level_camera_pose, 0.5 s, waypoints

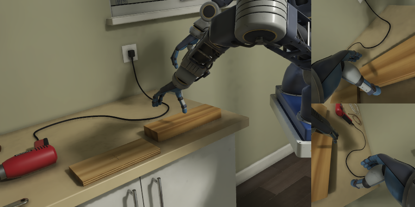R 90 253 1171, 0 100 0, -99 0 17, 52, tips 13 9 105, 18 73 106, 3 74 105, -10 77 102. L 18 366 1012, -6 99 10, 78 11 -62, 81, tips 13 15 100, 18 -94 100, 3 -97 101, -11 -98 97. Camera 461, -3 32 95, 99 10 0
R522563543500600500401500517052t500500500i500500500m500500500r500500500 L504591503494599510578511438081t500500500i500500500m500500500r500500500

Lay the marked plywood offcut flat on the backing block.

R516568530495599510400495494060t500494500i500503500m500501500 L486592488500600508595502470081t500504498i500497499
